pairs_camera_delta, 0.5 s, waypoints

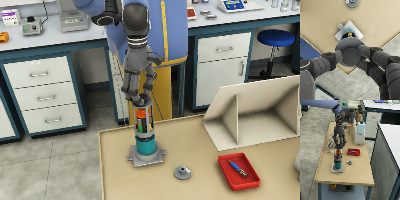R -27 -16 953, 5 85 53, -59 46 -67, 26, tips 0 -25 175, 15 24 177, -15 23 178. Camera 1584, -6 -83 -55

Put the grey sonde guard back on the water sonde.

position x=+2 y=+12 z=+8 rotation rx=+1.3 ry=+17.5 rz=+11.4 grip=-15 thumb thumb_x=+0 thumb_y=+28 thumb_z=-12 index index_x=+0 index_y=-23 index_z=-9 middle middle_x=+0 middle_y=-23 middle_z=-9
